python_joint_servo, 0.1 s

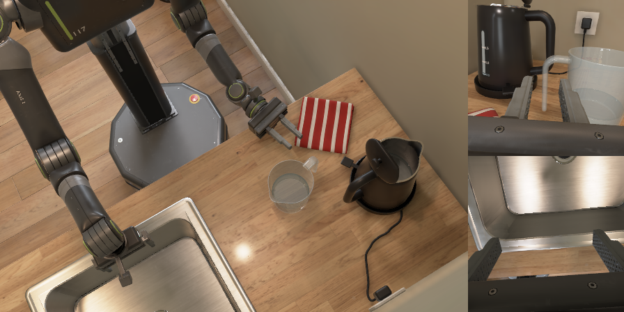R joints 48 11 68 13 -114 8, 641 -235 188, 0 0 -100, 0 -100 0, 110. L joints -3 -1 90 70 14 108, 573 282 121, 97 25 1, 25 -97 -2, 31. Torso joints 918. Camera 1033 -22 1508, -34 10 -94, 50 86 -9
right.servo_j([0.839, 0.194, 1.180, 0.232, -1.997, 0.141])
right.gripper.move(0.110)
left.servo_j([-0.058, -0.021, 1.565, 1.224, 0.248, 1.880])
left.gripper.move(0.031)
torso.move(0.918)

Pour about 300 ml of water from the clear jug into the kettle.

right.servo_j([0.839, 0.194, 1.182, 0.233, -1.998, 0.141])
left.servo_j([-0.053, -0.029, 1.553, 1.268, 0.257, 1.850])
